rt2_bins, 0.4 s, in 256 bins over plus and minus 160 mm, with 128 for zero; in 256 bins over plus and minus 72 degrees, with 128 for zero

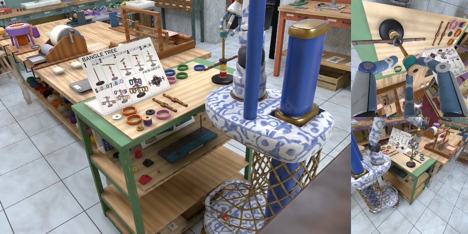R 394 -237 1139, 20 41 -89, 39 80 46, 46, tips 0 -37 146, 24 13 148, -24 14 148. Base. Camera -629 960 1560, 67 -53 -51, -65 -76 -7

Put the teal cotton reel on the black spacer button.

0 128 128 95 128 128 128 200 128 128 128 128 128 128 128 128 128 128 128 128
